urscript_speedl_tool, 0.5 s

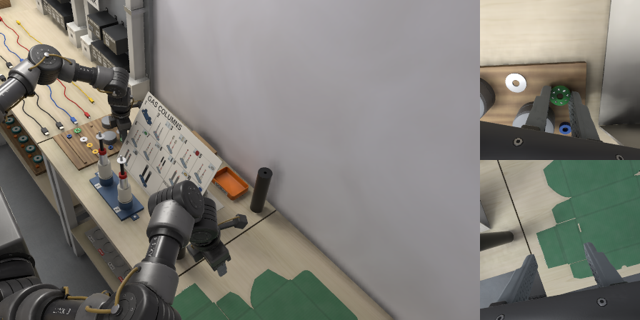R 53 924 553, 21 97 15, 59 0 -81, 64. L -307 1224 1251, 0 100 0, 43 0 -90, 25. Camera 1255, 9 72 69, 99 -13 0

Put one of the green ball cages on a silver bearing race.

speedl(in_tool([0.000, 0.000, 0.000, 0.00, 0.00, 0.00]), a=5) # right
rq_move(108) # right
speedl(in_tool([-0.052, 0.096, -0.182, 0.00, 0.00, 0.00]), a=5) # left
rq_move(255) # left
